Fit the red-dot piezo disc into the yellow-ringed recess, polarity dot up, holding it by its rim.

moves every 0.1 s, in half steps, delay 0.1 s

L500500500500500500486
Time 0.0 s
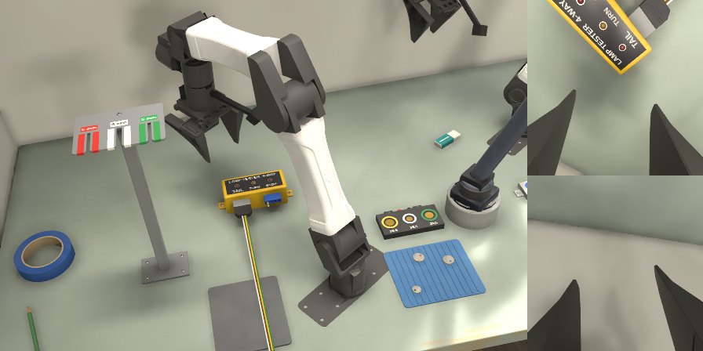C542 R572692567458587526431487429075 L460704491502600500428501431075

L508500498501506503500
L524502497503516507484
L557502488503528507500
L595496477503540507486
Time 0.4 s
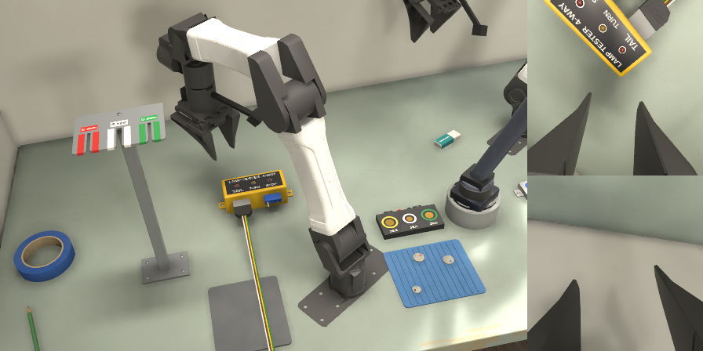C542 R572692567458587526431487429075 L462705491502600499426501432046

L619490470503548507500
L628490464503548507500
L630498457501546506500
L629506452499542504500
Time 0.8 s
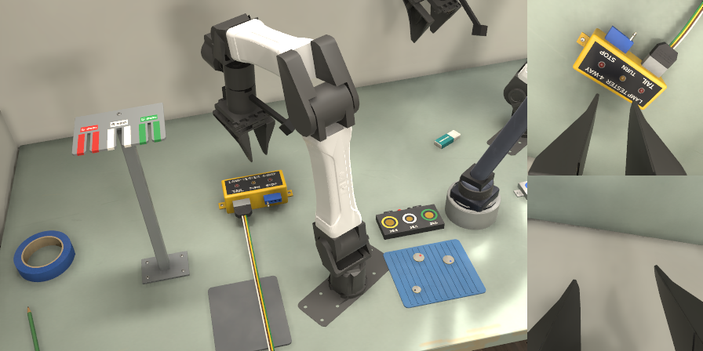C542 R572692567458587526431487429075 L481705486501600499413500450032

L626512450499540504500
L625514447501538503500
L625514444502538504500
L623514443502538504500
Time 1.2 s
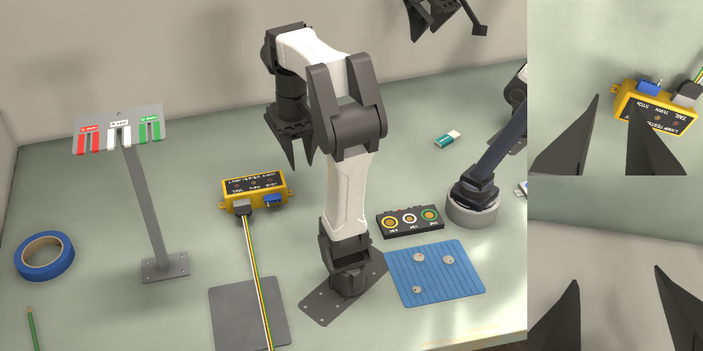C542 R572692567458587526431487429075 L501707477501600497404500473032

L620518441502538501500
L620522436501536498500
L620526429499536497500
L624528424501534496500
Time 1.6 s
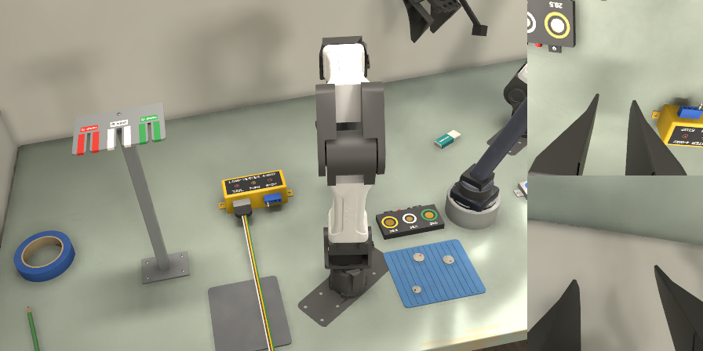C542 R572692567458587526431487429075 L519709468500600497400500498032

L624530420501534496500
L622534419502532494500
L619538414498530496500
L616540410496528499500
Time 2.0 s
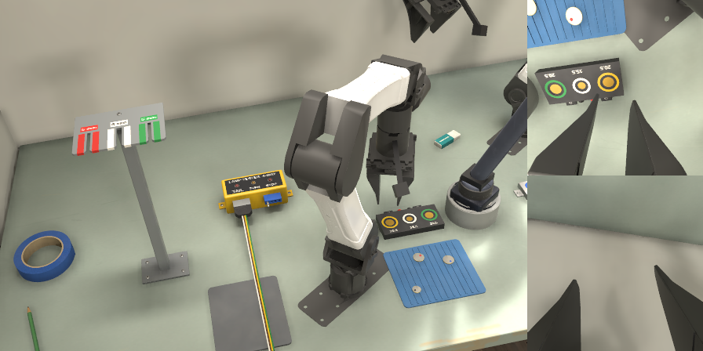C542 R572692567458587526431487429075 L537713455500600497403501525032

L600538413494526501500
L579536426493520503500
L551528445494512501500
L528518469497502501500
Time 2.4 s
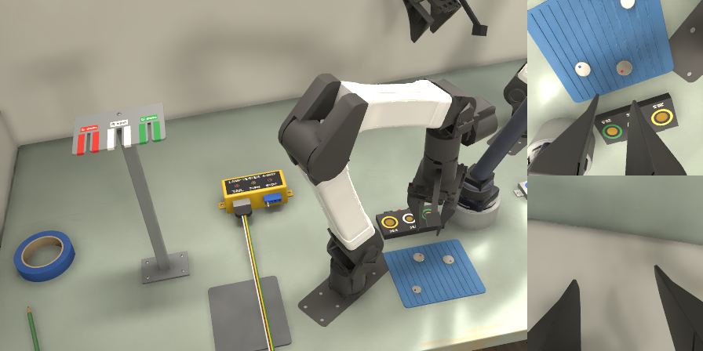C542 R572692567458587526431487429075 L550718442498600495410500545032

hold
L507508493
L503508495497496501496
L501510498497504501500
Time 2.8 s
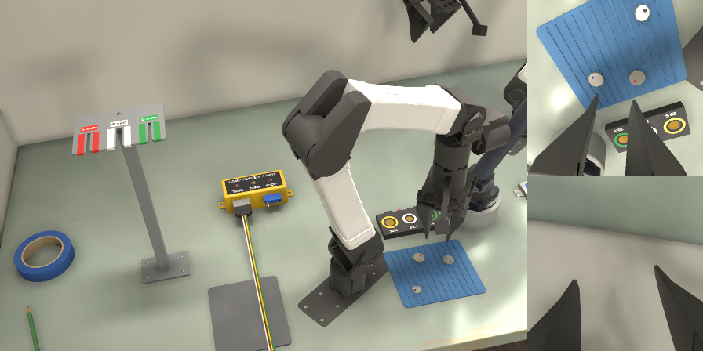C542 R572692567458587526431487429075 L553719440498600495411501545031

L498514503497514498500
L490522508495526497500
L482532509492536497500
L474538509491542499500
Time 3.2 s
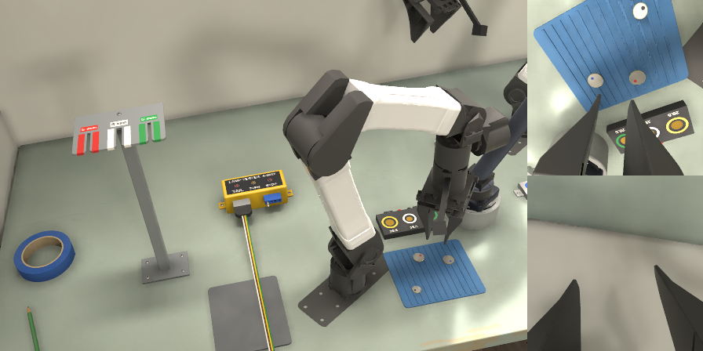C542 R572692567458587526431487429075 L553720441498600494413501549028

L471544507490544501500
L475544505490544501500
L480542501491540499500
L487536498493534500500
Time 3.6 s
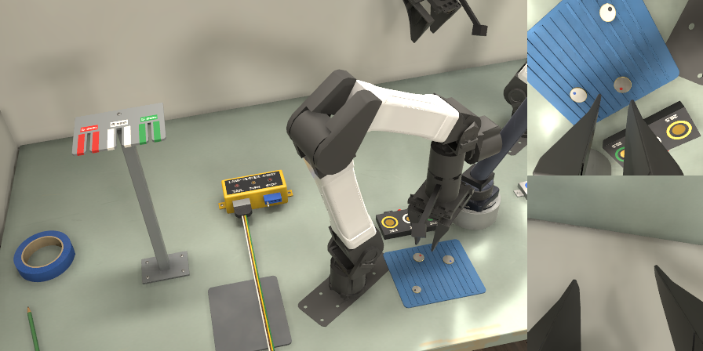C542 R572692567458587526431487429075 L548725441495599491423502564028

L492528497493528500500
L497520498
L499514497496514499500
hold
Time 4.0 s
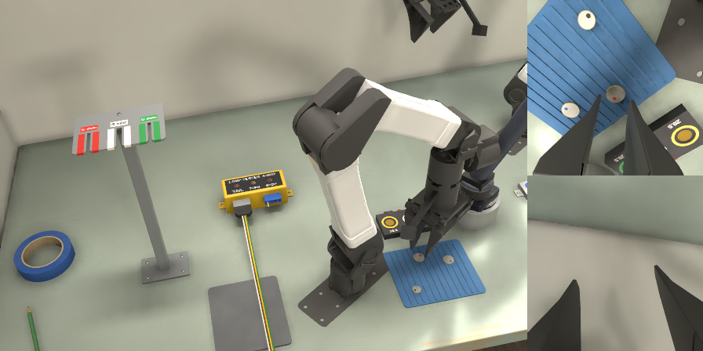C542 R572692567458587526431487429075 L547729442493599490431503572028

hold
L499508494
L499512497498502499500
L501518498498500499500
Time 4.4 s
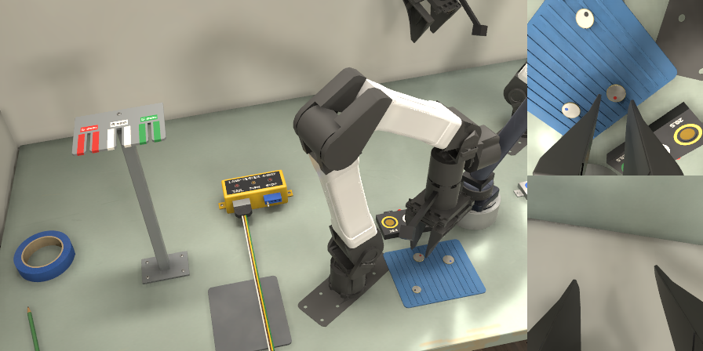C542 R572692567458587526431487429075 L547729442493599490432503573028

L500524500
L498526499
L497526498497500501500
L495522497
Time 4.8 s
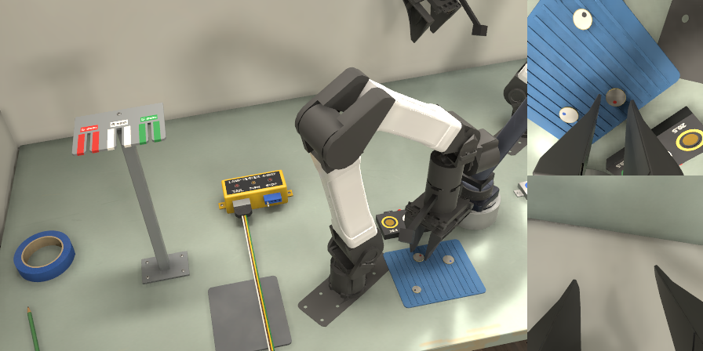C542 R572692567458587526431487429075 L547731442493599490432503573028

L498516496497500501500
hold
L499504497
L501500498500500500497
hold
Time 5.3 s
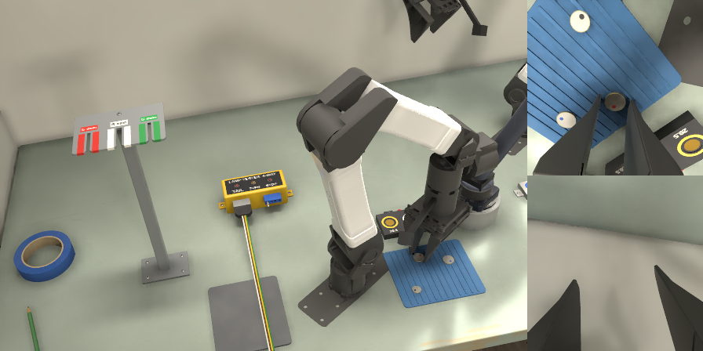C542 R572692567458587526431487429075 L546732442493599490432503573028

L501500498498500499497
hold
L503500499498500499497
hold
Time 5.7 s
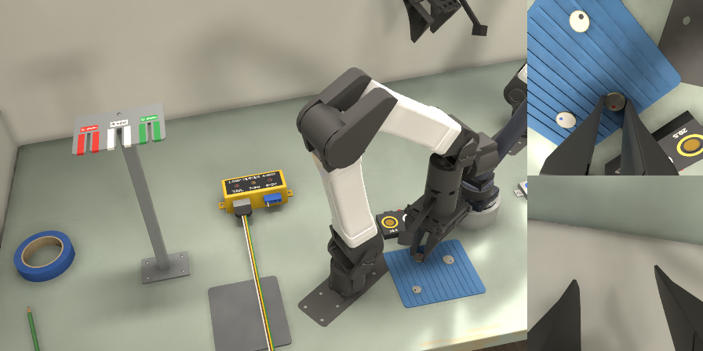C542 R572692567458587526431487429075 L546732442493599490432503573022

L503500499498500499497
hold
hold
L503500499498500499496
L503500499498500499509
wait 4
L497484501503490502500
L491468503509480504500
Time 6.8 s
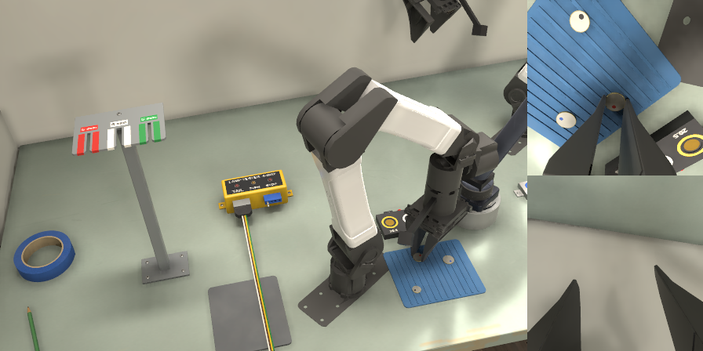C542 R572692567458587526431487429075 L546732442493599490432503573019

L491452510516468501500
L494440523522460496500
L494444542524456492500
L491454557526456491500
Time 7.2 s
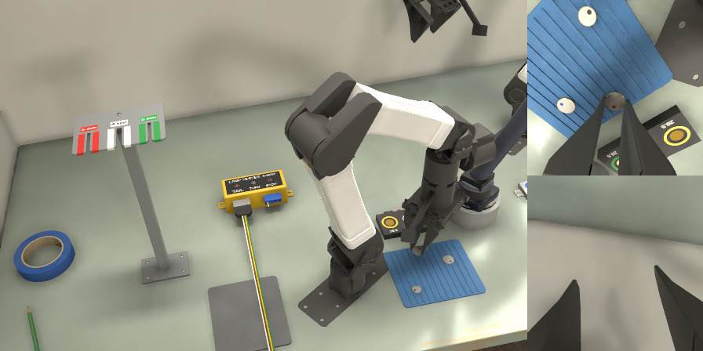C542 R572692567458587526431487429075 L546727443496600495424500565019

L485466576526456491500
L482478591527460489500
L473492593526458491500
L468506587526458493500
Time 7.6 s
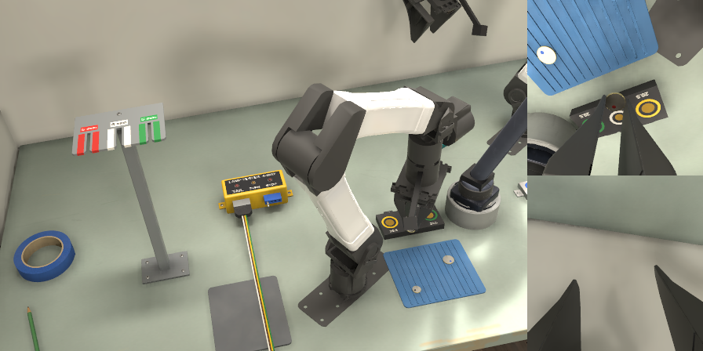C542 R572692567458587526431487429075 L544723453501600504411499545019

L470516574526456493500
L471524558525454495500
L475530534521458495500
L482528517517462497500
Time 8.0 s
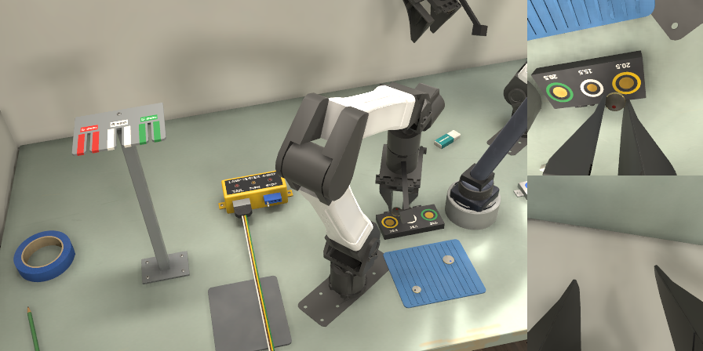C542 R572692567458587526431487429075 L539725462502599515403499524019

L492520509514472497500
L497512508509480497500
hold
hold
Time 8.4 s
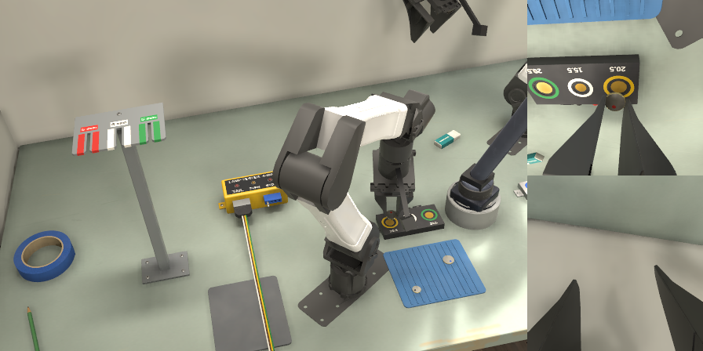C542 R572692567458587526431487429075 L538727463502598519401499512019

L496506507507498500500
L491508506506502502500
L489510505506504502500
L489512505
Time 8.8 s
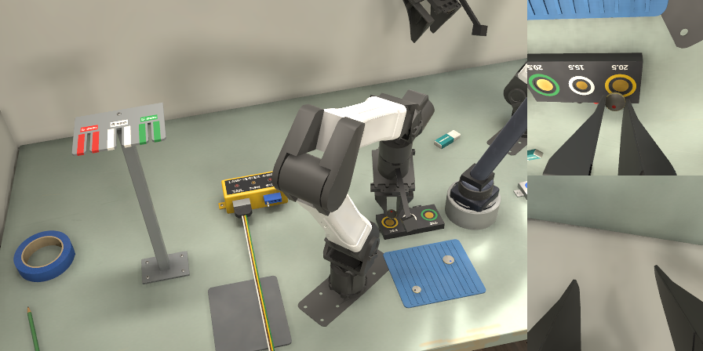C542 R572692567458587526431487429075 L538728463502598521401500511019

L491518503503502502500
L491522499499502504500
L491522499
L492520497
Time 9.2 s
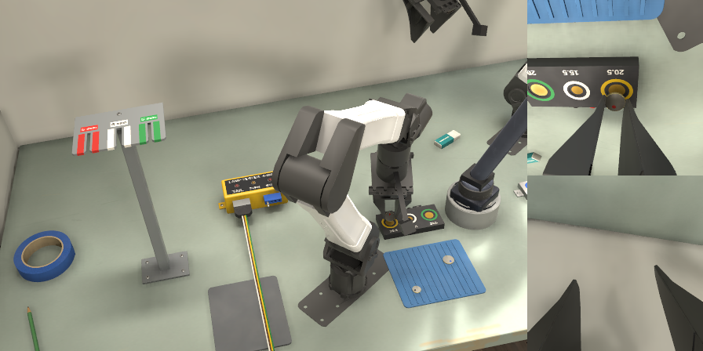C542 R572692567458587526431487429075 L537730463502598521401499512019

hold
hold
hold
L499502497498502499500
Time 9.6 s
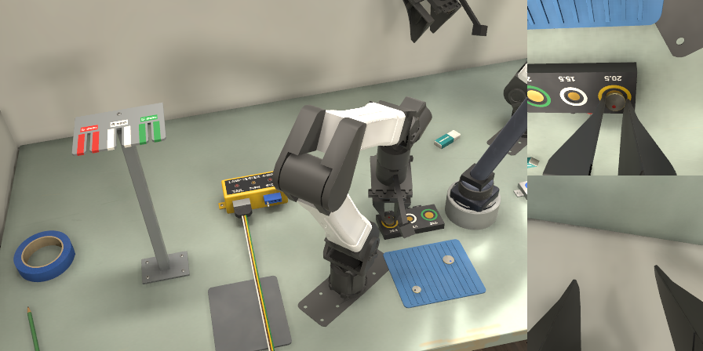C542 R572692567458587526431487429075 L537731463501598520401499512019

L504496491495502497500
L506494487493502496500
L507494483492502494500
L508494481490502493500
L508494481490502493500
hold
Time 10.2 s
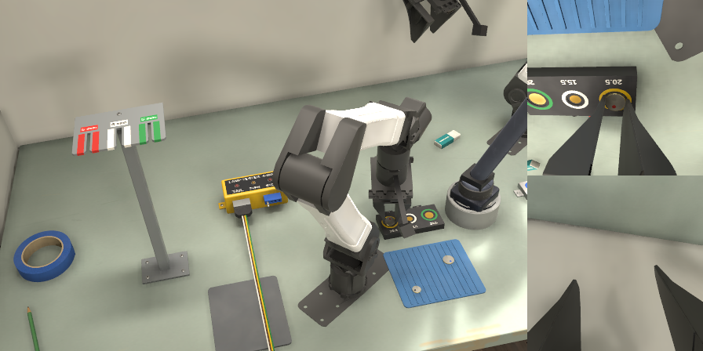C542 R572692567458587526431487429075 L537731461503598518401500513019

L507494483
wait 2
L507494483492502494510
L507494483492502494509
hold
L503496488
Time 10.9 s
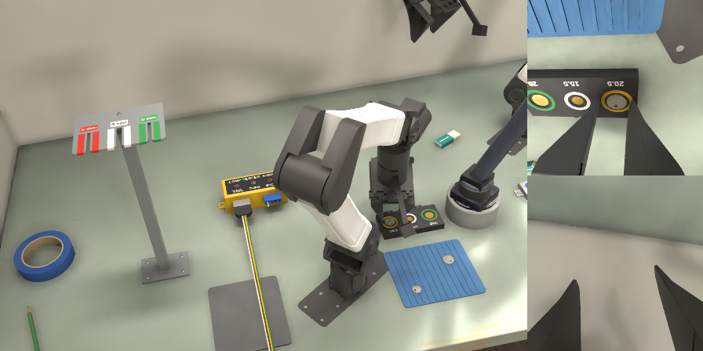C542 R572692567458587526431487429075 L538731461504599517401502513029

L499490490496500499500
L496480492497500501500
L493464493495502504522
L497448498492502502500
L499432502484504502540
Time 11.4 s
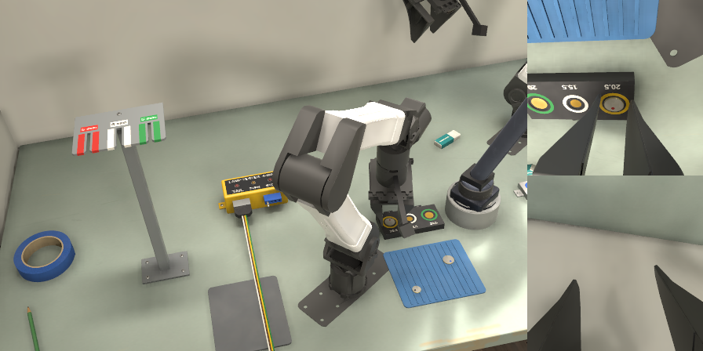C542 R572692567458587526431487429075 L537730460503599515401501513033

L500418500477502502525
L498418496472502503500
L499426494474502502500
L498444492
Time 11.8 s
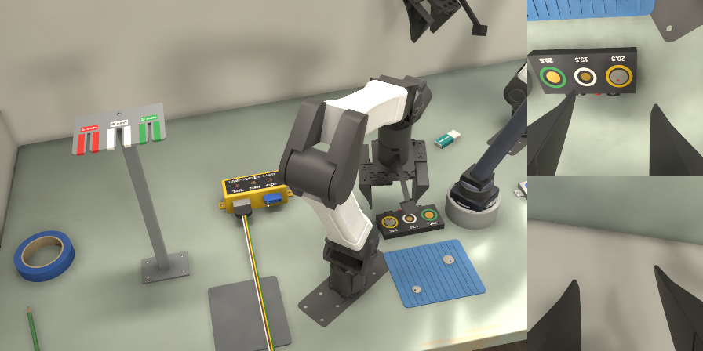C542 R572692567458587526431487429075 L538719463502599511401501512075

hold
L496482485487502501500
hold
hold
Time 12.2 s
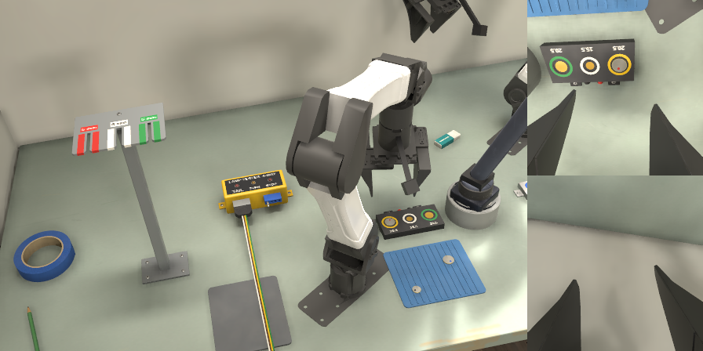C542 R572692567458587526431487429075 L538713462501600504401501512075

L501494498
hold
hold
hold
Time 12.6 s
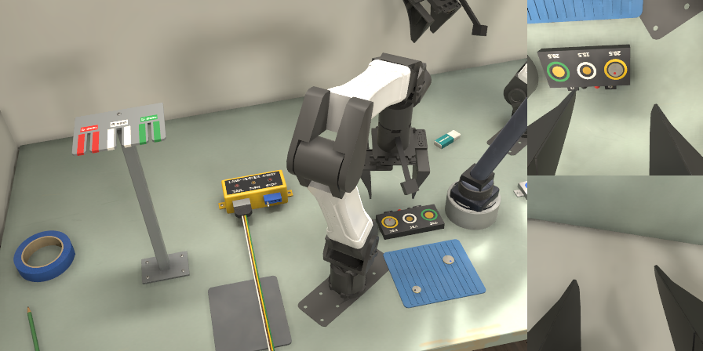C542 R572692567458587526431487429075 L537713461501600502401500512075

hold
hold
hold
hold
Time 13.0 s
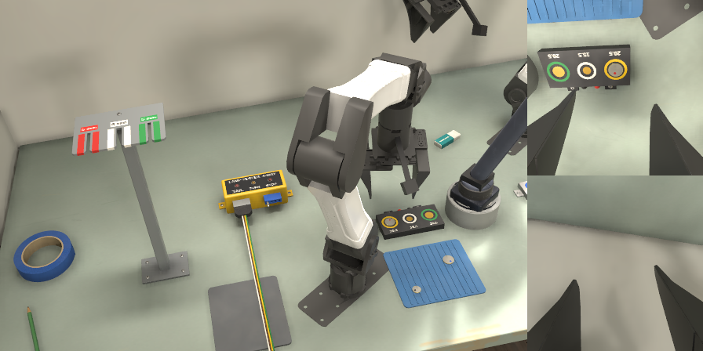C542 R572692567458587526431487429075 L537713461501600502401500512075

hold
hold
hold
hold
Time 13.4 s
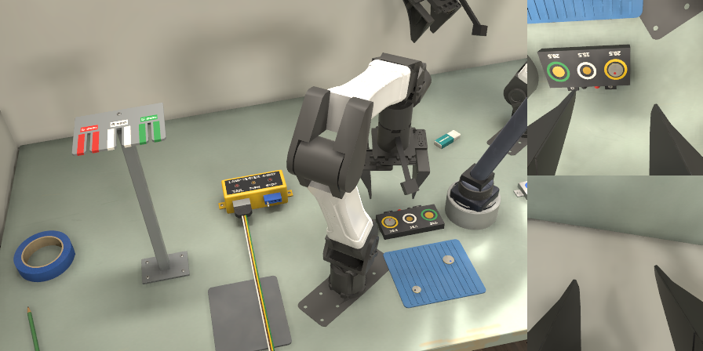C542 R572692567458587526431487429075 L537713461501600502401500512075

done
